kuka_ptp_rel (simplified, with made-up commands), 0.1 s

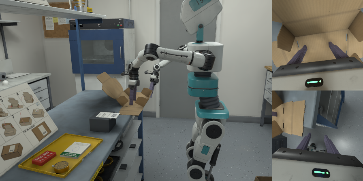R joints 91 73 -121 99 120 -41 7, 442 -301 845, 18 51 -84, 0 -86 -52, 60. L joints 103 8 -122 77 107 -63 62, 524 37 896, 7 0 -100, 0 -100 0, 100. Torso joints 393. Base. Camera 190 1562 1400, 19 -95 -26, -98 -19 -3

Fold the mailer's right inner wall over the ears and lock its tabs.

R: PTP_REL {A1 0.07, A2 -0.17, A3 0.34, A4 0.75, A5 0.01, A6 0.32, A7 0.83}
L: GRIP(100.1)
